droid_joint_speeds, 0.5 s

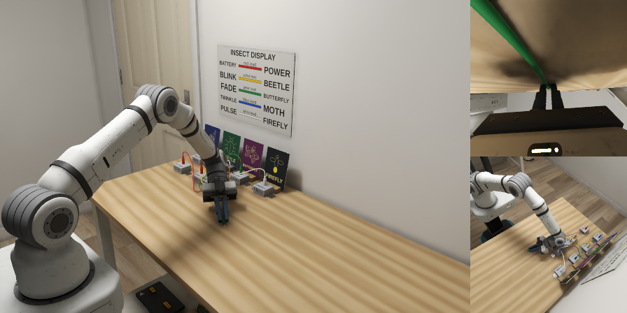R joints -14 62 78 -33 89 -25, 569 -1 835, -49 -69 -54, 81 -58 0, 9. Torso joints 492. Base. Camera -136 -766 1465, 65 66 -37, 71 -71 -1

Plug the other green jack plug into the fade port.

[0.01, -0.25, 0.02, 0.20, -0.02, -0.07, 1.00, 0.000, 0.000, 0.000, 0.000]
